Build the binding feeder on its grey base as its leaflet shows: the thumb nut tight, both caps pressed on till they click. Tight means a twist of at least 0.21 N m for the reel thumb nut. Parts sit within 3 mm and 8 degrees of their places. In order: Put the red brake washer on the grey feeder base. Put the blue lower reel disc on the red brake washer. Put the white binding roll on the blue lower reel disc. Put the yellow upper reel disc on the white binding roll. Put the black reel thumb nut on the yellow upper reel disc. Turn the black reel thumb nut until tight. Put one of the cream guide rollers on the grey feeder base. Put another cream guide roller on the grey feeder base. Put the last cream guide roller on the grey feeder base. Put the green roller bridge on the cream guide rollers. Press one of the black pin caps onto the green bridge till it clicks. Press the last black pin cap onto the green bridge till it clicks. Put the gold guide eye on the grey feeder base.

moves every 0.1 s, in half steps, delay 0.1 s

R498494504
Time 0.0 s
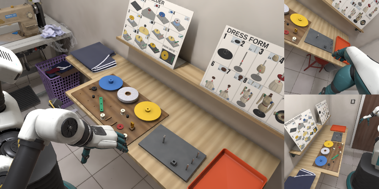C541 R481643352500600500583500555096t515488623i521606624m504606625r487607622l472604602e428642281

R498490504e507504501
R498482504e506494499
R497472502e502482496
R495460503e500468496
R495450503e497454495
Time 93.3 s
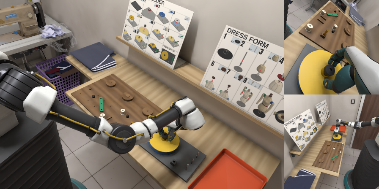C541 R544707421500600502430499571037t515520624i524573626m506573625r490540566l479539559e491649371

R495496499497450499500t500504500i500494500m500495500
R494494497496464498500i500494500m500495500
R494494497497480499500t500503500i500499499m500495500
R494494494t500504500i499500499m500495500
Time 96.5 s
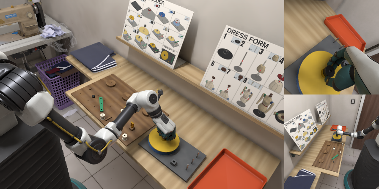C541 R543707421500600501583501445024t514527624i524567625m506565625r490543556l478542551e465674375

R498496504497588499500t502509498i500497499m500496498
R498496504499552498500t501503500i500499500m500498500
R499496503500516500500t501499500i500501500m500501500
R498496501500474500500t501496500i499503500m500502500
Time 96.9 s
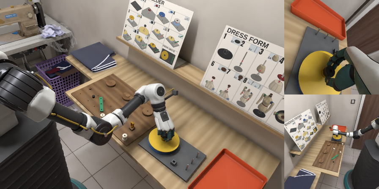C541 R543707422500600500548500412025t513526624i524567625m505566626r490543556l478542551e468669393

R498496501500440500500t501495500i500505500m500504500
R496498500500410500500t501492500i500507500m501509499r500498503l500499504
R496498498500390500500t501495500r500497504l500499503
R496496498500382500500m501504500r500498506l501498505
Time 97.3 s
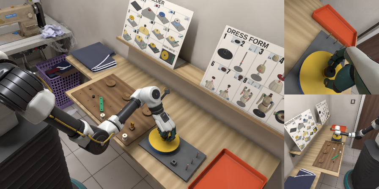C541 R543707422500600500580500440038t514520624i524573625m506573625r490542558l478541553e466672384

R496496498502380499500l500500503
R497496499502378499500l500500503
R497496499502376499500r500500502l500500502
R498496501503380501500r500500502
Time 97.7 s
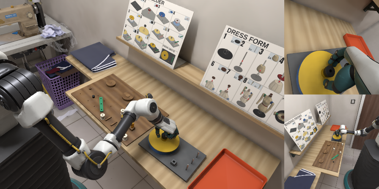C541 R543707421500600499600500505042t514518624i524575625m507575625r490540563l478540556e467671358

R498496501501384502500r500500502l501500501
R498494501501398502500r500500502l501500501
R498494501503410501500
R500496500503420501500l500499501
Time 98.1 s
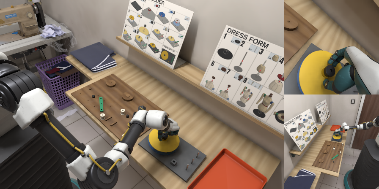C541 R542707421500600499564501577042t514518624i524575625m507575625r490540565l479540558e478655339

R502496499501424502500
R503496501501426502500
R501494502501426502500
R499496503501420502500
